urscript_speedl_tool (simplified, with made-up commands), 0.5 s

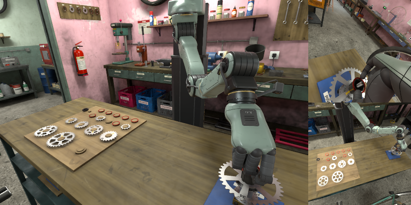R 217 318 320, 2 100 6, -17 6 -98, 20, tips 23 29 128, 23 83 131, 8 52 81, -13 50 72. Base. Camera 450, -2 37 93, 100 5 0

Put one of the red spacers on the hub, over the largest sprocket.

speedl(in_tool([0.000, 0.002, 0.005, -0.14, 0.00, 0.00]), a=5)
rq_move(245)
set_thumb([-0.003, 0.002, 0.000])
set_index([-0.001, -0.004, -0.001])
set_middle([0.000, 0.002, -0.008])
set_ring([0.000, 0.001, -0.006])
set_base([0.000, 0.000, 0.000])
